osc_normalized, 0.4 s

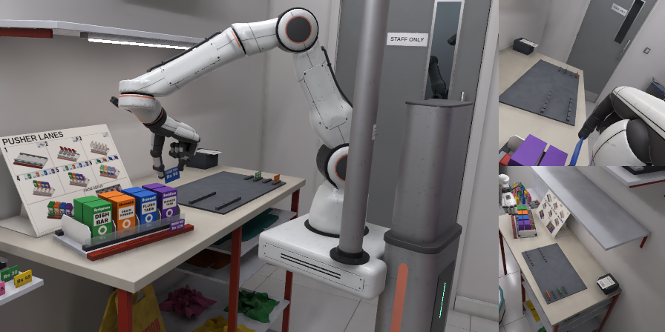R 505 192 195, 20 -17 -96, -3 -98 17, 30, tips 22 31 177, 21 101 178, 9 64 89, -15 61 79, -31 59 72. Base. Camera -496 1086 513, 61 -76 -22, -77 -63 5

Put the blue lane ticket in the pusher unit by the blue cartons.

[-0.156, 0.405, -0.470, -0.006, 0.007, -0.021, 0.79, 0.000, 0.000, 0.000, 0.000, 0.000, 0.000, 0.000, 0.000, 0.000, 0.000, 0.000, 0.000, 0.000, 0.000, 0.000, 0.000, 0.000, 0.000]
